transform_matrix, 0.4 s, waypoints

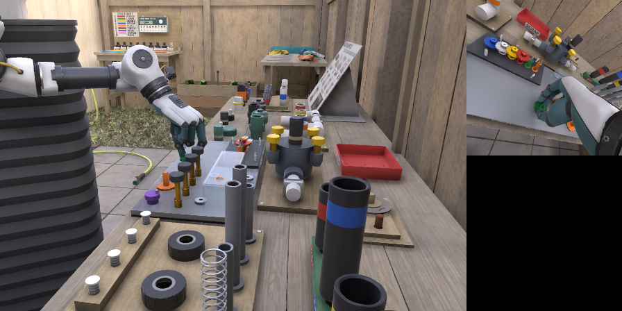R 348 -384 48, 0 0 -100, 73 -69 0, 14, tips 15 32 124, 24 61 126, 7 59 125, -10 41 60, -22 41 55. Base. Camera 127 -1180 326, 36 87 -33, 92 -38 0
matrix: 0.686 0.728 0.003 0.348 0.728 -0.685 -0.004 -0.384 -0.001 0.005 -1.000 0.048; gripper: 0.014; thumb: 0.015 0.032 0.124; index: 0.024 0.061 0.126; middle: 0.007 0.059 0.125; ring: -0.010 0.041 0.060; little: -0.022 0.041 0.055
base: 0.000 0.000 0.000

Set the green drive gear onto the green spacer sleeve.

matrix: 0.686 0.728 0.002 0.425 0.728 -0.686 -0.004 -0.384 -0.001 0.004 -1.000 0.087; gripper: 0.000; thumb: 0.016 0.036 0.123; index: 0.024 0.058 0.125; little: -0.021 0.040 0.055
